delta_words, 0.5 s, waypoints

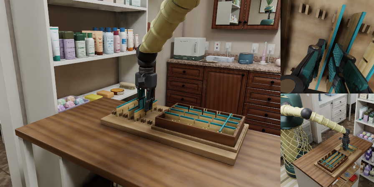R 26 325 905, -1 100 0, -84 -1 54, 19. Base. Camera 396, 0 28 96, 100 -1 0

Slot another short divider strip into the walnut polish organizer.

R down 11 tipaway 0 close 19 B500500500
